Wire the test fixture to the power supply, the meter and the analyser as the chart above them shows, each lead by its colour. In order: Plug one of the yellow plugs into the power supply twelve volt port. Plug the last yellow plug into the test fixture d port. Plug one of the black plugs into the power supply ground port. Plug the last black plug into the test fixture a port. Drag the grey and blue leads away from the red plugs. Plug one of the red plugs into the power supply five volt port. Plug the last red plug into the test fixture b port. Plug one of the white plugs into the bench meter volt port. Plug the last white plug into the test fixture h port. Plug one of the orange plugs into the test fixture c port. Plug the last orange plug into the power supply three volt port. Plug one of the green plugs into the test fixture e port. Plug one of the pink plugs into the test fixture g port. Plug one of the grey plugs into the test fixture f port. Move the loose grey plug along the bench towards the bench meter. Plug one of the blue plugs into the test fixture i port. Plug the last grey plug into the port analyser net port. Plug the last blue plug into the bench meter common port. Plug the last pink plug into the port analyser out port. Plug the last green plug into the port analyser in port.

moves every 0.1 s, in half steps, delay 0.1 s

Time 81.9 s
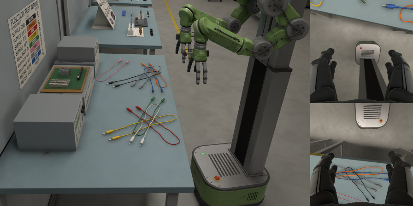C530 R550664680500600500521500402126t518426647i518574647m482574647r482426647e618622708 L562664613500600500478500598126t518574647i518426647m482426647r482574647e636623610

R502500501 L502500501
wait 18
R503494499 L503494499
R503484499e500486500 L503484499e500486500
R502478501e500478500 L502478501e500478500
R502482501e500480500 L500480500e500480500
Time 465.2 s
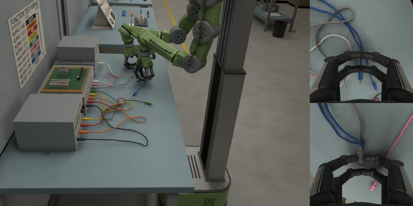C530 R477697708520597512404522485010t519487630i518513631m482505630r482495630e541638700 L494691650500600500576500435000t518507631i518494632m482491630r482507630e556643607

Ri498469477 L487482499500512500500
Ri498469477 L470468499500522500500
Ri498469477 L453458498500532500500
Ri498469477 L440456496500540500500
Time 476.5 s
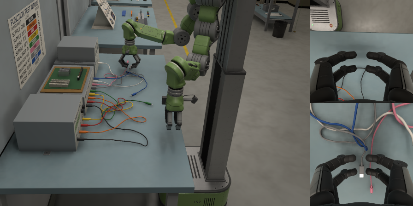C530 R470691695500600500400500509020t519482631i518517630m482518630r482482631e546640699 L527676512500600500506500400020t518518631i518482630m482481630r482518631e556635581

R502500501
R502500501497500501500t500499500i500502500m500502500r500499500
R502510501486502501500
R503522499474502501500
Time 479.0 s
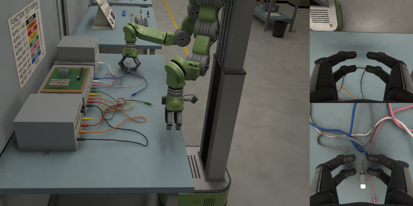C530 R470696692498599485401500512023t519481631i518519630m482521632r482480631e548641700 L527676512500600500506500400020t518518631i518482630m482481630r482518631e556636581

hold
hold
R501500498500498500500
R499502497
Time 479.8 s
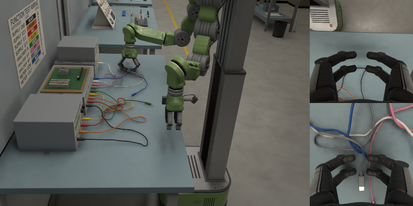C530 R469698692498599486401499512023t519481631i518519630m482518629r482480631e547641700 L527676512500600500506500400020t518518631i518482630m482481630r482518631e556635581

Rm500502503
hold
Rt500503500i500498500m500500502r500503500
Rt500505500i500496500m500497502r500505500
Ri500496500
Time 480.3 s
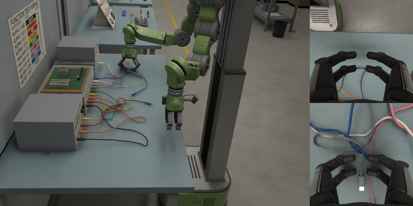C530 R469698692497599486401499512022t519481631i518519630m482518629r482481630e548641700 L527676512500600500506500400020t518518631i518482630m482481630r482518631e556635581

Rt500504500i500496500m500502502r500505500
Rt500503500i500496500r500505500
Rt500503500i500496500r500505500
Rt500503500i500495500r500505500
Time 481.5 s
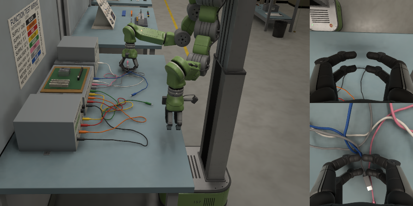C530 R469698692497599486401499512000t519492632i518508633m482518628r482498631e548641700 L527676512500600500506500400020t518518631i518482630m482481630r482518631e556635581

Rt500519484i500470474m500473484r500525477
Rt500521482i500468470m500472482r500526475
R504502500
R506500501
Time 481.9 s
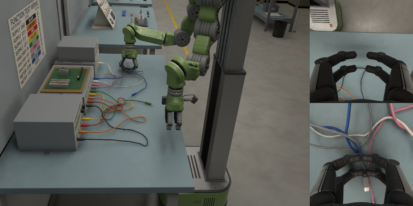C530 R469698692498599486401499512000t518494630i518507631m482515627r482500629e548641700 L527676512500600500506500400020t518518631i518482630m482481630r482518631e556635581

R506498501
R503498502
R502498501t500519484i500470473m500474484r500525477
R502496501t500516487i500474479m500479488r500521482
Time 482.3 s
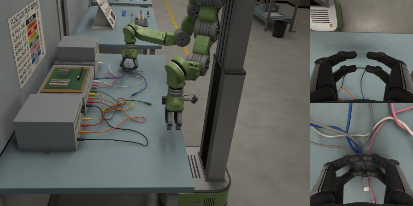C530 R470698692498599486401500512000t518494630i518507631m482515628r482500629e548641700 L527676512500600500506500400020t518518631i518482630m482481630r482518631e556636581

R502484501504500500500t500513491i500478484m500484492r500516487
R502470501510500499500t500510493i500482488m500488495r500513491
R500468500518500497500
R500472500523500497500t500511493
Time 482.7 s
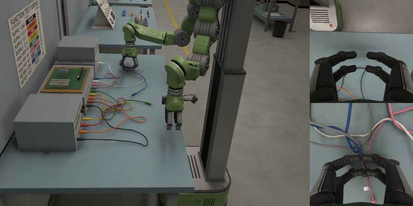C530 R470694692499600490401500512000t518494631i518507632m482515629r482500630e547640700 L527676512500600500506500400020t518518631i518482630m482481630r482518631e556635581

R501484498517500498500m500487494r500514490
hold
Ri500481487r500514489
R501498503m500487493
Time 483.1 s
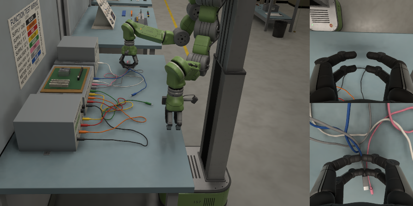C530 R470691692500600500401500512000t518494631i518507632m482515629r482500630e546640699 L527676512500600500506500400020t518518631i518482630m482481630r482518631e556635581

R501500503
R501512503493500500500
R503526502483500502500
R502532504478500501500
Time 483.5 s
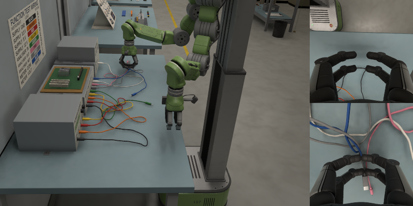C530 R469693692500600497401500512000t518494631i518507632m482515629r482500630e546640699 L527676512500600500506500400020t518518631i518482630m482481630r482518631e556635581

R502530504480500502500
R501520503487500502500
hold
Rt500512491i500480485m500486492r500516488
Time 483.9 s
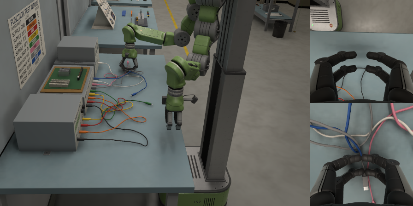C530 R469698692499599485401500512000t518494631i518507632m482515628r482499630e547641700 L527676512500600500506500400020t518518631i518482630m482481630r482518631e556635581

Rt500514489i500477482m500483490r500518485
Rt500515488i500476481m500481489r500519484
Rt500509492i500484487m500486493r500511490
Rt500497497i500499495m500496499r500495498
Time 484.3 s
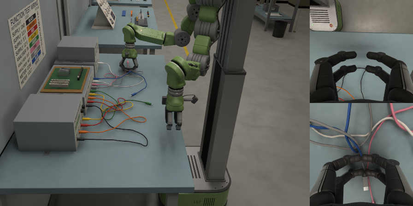C530 R469698692498599485401500512000t518494631i518507632m482515628r482499630e547641700 L527676512500600500506500400020t518518631i518482630m482481630r482518631e556635581

Rt500488500i500511498m500504502r500483500
Rt500487501i500514500m500506503r500481501
Rt500488502i500514501m500508504r500484502
Rt500496500i500506501m500509504r500493501
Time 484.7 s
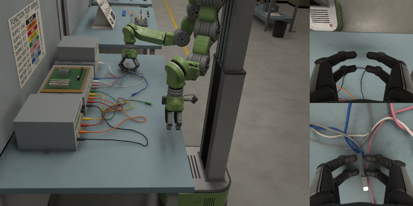C530 R469698692499599485401500512022t518481631i518518630m482515628r482482630e547641700 L527676512500600500506500400020t518518631i518482630m482481630r482518631e556635581

Rm500509504
Ri500499500m500508505
R501500503t500501500m500508505
hold
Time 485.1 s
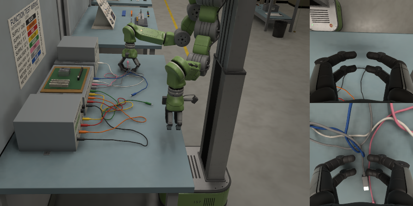C530 R470698692498599485401500512024t518480630i518520630m482518629r482480630e547641700 L527676512500600500506500400020t518518631i518482630m482481630r482518631e556635581

hold
R502502501m500507504
hold
hold
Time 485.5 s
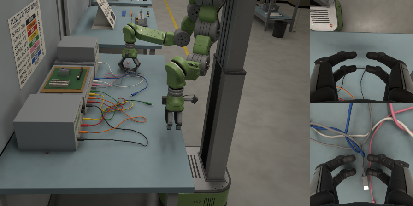C530 R470697692498599485401500512023t518481630i518520630m482520630r482480630e547641700 L527676512500600500506500400020t518518631i518482630m482481630r482518631e556635581

Rm500506504
R501504503500498500500t500497500i500502500m500509504r500498500
R499504506500496500500
R496504511500494500500t500498500
R494504515500494500500m500508503
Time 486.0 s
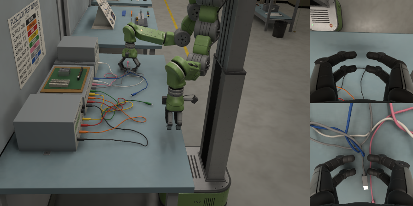C530 R469697692498599485401500510027t518478630i518521630m482522631r482479630e547641700 L527676512500600500506500400020t518518631i518482630m482481630r482518631e556635581

R496504516500494500500
R499504511499496502500
R500504507499498506500
R502502504499500509500m500504503
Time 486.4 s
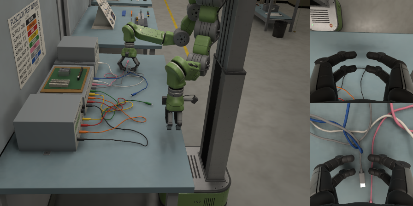C530 R468697694497599485400498507028t518478630i518522631m482524631r482478630e548641700 L527676512500600500506500400020t518518631i518482630m482481630r482518631e556635581

R502502501501502510500
R502502501501502510500
R502500501499502509500m500501501
R503500502499502509500
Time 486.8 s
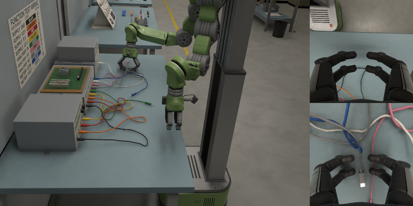C530 R468697694489598486401490508028t518478630i518522631m482526633r482478630e552642700 L527676512500600500506500400020t518518631i518482630m482481630r482518631e556635581

R502500501499500509500m500499499
R502500501500500507500m500498499
Rm500497498
Rm500497498r500499501
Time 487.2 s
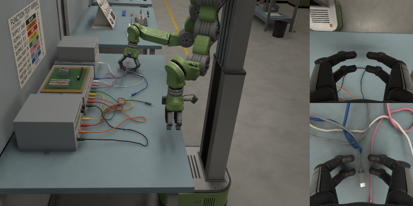C530 R468697694484598486401485509028t518478630i518522631m482525632r482479630e555642700 L527676512500600500506500400020t518518631i518482630m482481630r482518631e556635581

hold
Rt500502500i500497500m500497499r500502501
Rt500504500i500495500m500495500r500504501
Rt500504500m500495500
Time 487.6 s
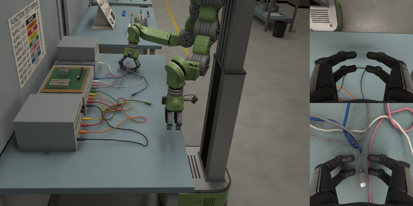C530 R468697694484598486401485509026t518479630i518520630m482522630r482479630e555642700 L527676512500600500506500400020t518518631i518482630m482481630r482518631e556635581

Rt500504500i500495500m500495500r500504501
Ri500495500m500495500r500504500
Rt500503500i500495500m500495500r500504500
Rt500503500i500495500m500495500r500504500
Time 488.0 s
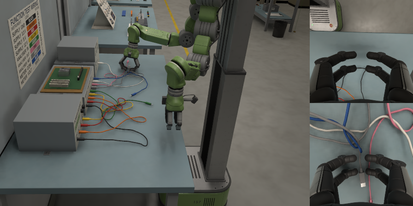C530 R468697694484598486401485509014t518484630i518514631m482515631r482485630e555642700 L527676512500600500506500400020t518518631i518482630m482481630r482518631e556635581

Rt500503500i500495500m500495500r500504501
Rt500504500i500495500m500499500r500501501
Rt500504500i500495500m500500499r500499500
Rt500504500i500495500m500501499
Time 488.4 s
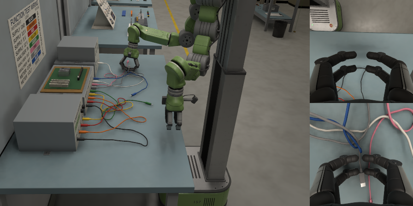C530 R468697694484598486401485508004t518488631i518508631m482514631r482487631e555642700 L527676512500600500506500400020t518518631i518482630m482481630r482518631e556635581

Rt500504500i500496500r500499500
Rt500504500
Rt500504500
Rt500504500
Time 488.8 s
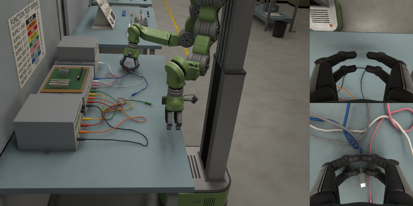C530 R468697694484598486401485509000t518492631i518505631m482514630r482486630e555642700 L527676512500600500506500400020t518518631i518482630m482481630r482518631e556635581

Rt500500499i500497498m500498499r500502500
Rt500500498i500496497m500497499r500503499
Rt500501498i500494497m500496499r500504499
Ri500495498r500503499
R501500503
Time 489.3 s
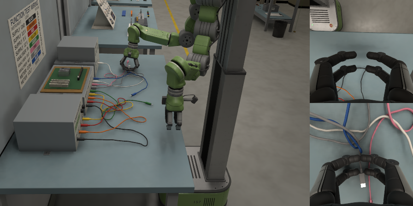C530 R468697694484598486401485509000t518492630i518504630m482513630r482488630e555642700 L527676512500600500506500400020t518518631i518482630m482481630r482518631e556635581

hold
hold
R503498502501500498500
R502484501506500494500i500497498
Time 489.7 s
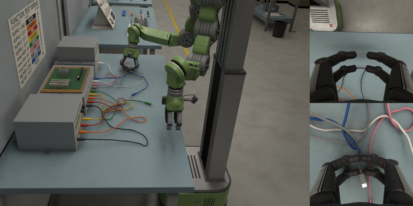C530 R468697695484598486401485509000t518492631i518504631m482512630r482488630e555642700 L527676512500600500506500400020t518518631i518482630m482481630r482518631e556635581

R502470501511498488500
R500468500516498479500t500502499
R500474500521498475500
R498484499514500483500
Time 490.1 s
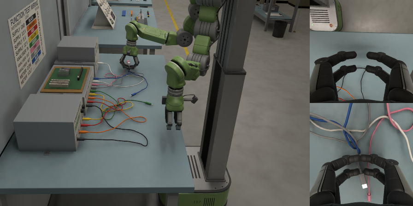C530 R468693695495600495400495507000t518492631i518504631m482512630r482488630e546640699 L527676512500600500506500400020t518518631i518482630m482481630r482518631e556635581

Rt500501499
R503498502i500498498
L503498502
hold
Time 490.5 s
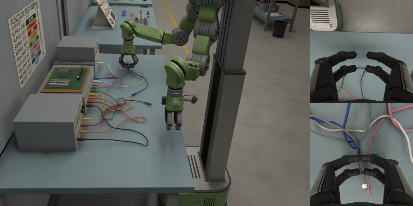C530 R468691695500600500400500507000t518491631i518504630m482512630r482488630e545640699 L527676512500600500506500400020t518518631i518482630m482481630r482518631e556635581

hold
hold
R502514501
R502526501
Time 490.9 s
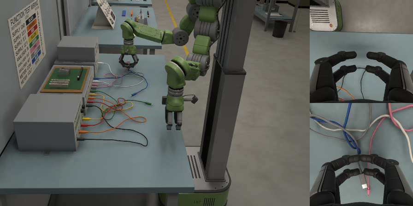C530 R468691695500600500400500507000t518491630i518504630m482512630r482488630e545640699 L527676512500600500506500400020t518518631i518482630m482481630r482518631e556635581

R502532501
R501528503
R503518502
R502506501
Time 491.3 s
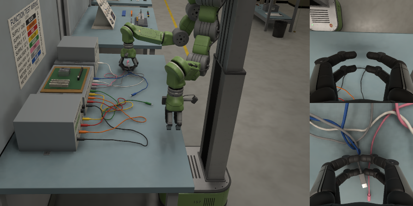C530 R468698695500600500400500507000t518492630i518504630m482512630r482488630e545641699 L527676512500600500506500400020t518518631i518482630m482481630r482518631e556635581

Rt500509494i500486490m500487492r500513492
Rt500517488i500476480m500477483r500523483
Rt500520484i500472474m500473478r500527478
Rt500517487i500475478m500478482r500522482
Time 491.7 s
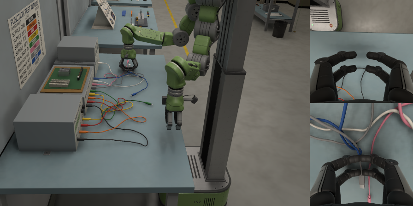C530 R468698695500600500400500507000t518494629i518503629m482509628r482492628e545641699 L527676512500600500506500400020t518518631i518482630m482481630r482518631e556636581

Rt500505495i500490491m500490493r500510493
Rt500492500i500509500m500505501r500495501
Rt500488502i500515502m500510503r500490503
Rt501490503m500511503r500488503
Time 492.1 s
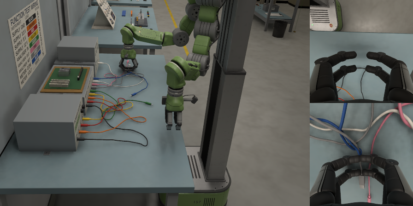C530 R468698695500600500400500507000t518490628i518506628m482510628r482491628e545641699 L527676512500600500506500400020t518518631i518482630m482481630r482518631e556635581

Rm500508502r500492502
Rm500503501r500497501
hold
Rt500500499m500499500r500501500
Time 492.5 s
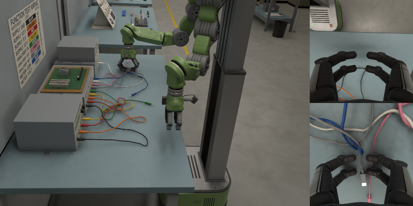C530 R468698695500600500400500507020t519482631i518518631m482518631r482482631e545641699 L527676512500600500506500400020t518518631i518482630m482481630r482518631e556635581

hold
R502492501
R503478502
R501470503
R501468503
R502474501
